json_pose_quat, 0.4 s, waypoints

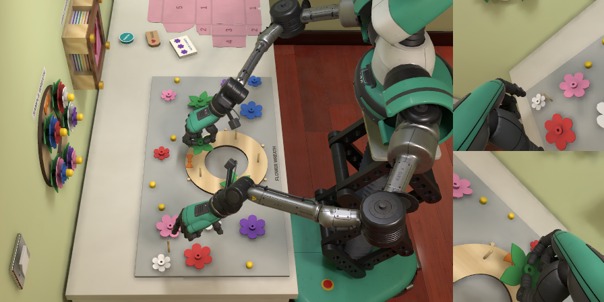R 551 7 91, 0 0 -100, 99 17 0, 7, tips 17 30 106, 18 59 108, 6 44 70, -10 41 63, -21 40 56. L 553 347 145, 0 1 -100, -100 -1 0, 72, tips 15 12 123, 15 -105 124, 6 -44 75, -10 -40 66, -21 -39 60. Base. Camera 521 1194 1491, -3 -64 -77, -100 1 2
{"right": {"position": [0.551, 0.007, 0.091], "rotation": [0.002, -0.644, -0.765, 0.001], "gripper": 0.007, "thumb": [0.017, 0.030, 0.106], "index": [0.018, 0.059, 0.108], "middle": [0.006, 0.044, 0.070], "ring": [-0.010, 0.041, 0.063], "little": [-0.021, 0.040, 0.056]}, "left": {"position": [0.553, 0.347, 0.145], "rotation": [0.002, -0.710, 0.704, 0.003], "gripper": 0.072, "thumb": [0.015, 0.012, 0.123], "index": [0.015, -0.105, 0.124], "middle": [0.006, -0.044, 0.075], "ring": [-0.010, -0.040, 0.066], "little": [-0.021, -0.039, 0.060]}, "base": [0.000, 0.000, 0.000]}

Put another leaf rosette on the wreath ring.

{"right": {"position": [0.549, 0.070, 0.072], "rotation": [0.001, -0.653, -0.757, -0.003], "gripper": 0.006, "thumb": [0.017, 0.030, 0.105], "index": [0.018, 0.058, 0.107], "middle": [0.006, 0.043, 0.071], "ring": [-0.010, 0.041, 0.062]}, "left": {"position": [0.553, 0.348, 0.145], "index": [0.015, -0.106, 0.124], "middle": [0.006, -0.043, 0.075], "little": [-0.021, -0.038, 0.060]}}
